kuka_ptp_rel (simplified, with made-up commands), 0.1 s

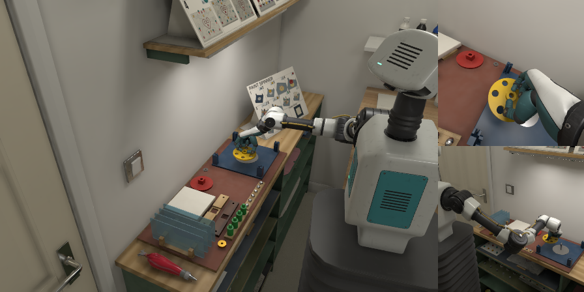R joints 2 58 86 68 -50 10, 459 -523 96, 6 28 -96, 98 -20 0, 11, tips 18 29 107, 18 64 108, 6 45 63, -10 43 56, -22 42 51. Torso joints 443. Base. Camera 192 762 970, 24 -81 -54, -96 -28 -1

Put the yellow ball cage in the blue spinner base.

PTP_REL {A1 1.96, A2 -0.03, A3 -2.87, A4 0.60, A5 -0.69, A6 -1.24}
GRIP(0.0)
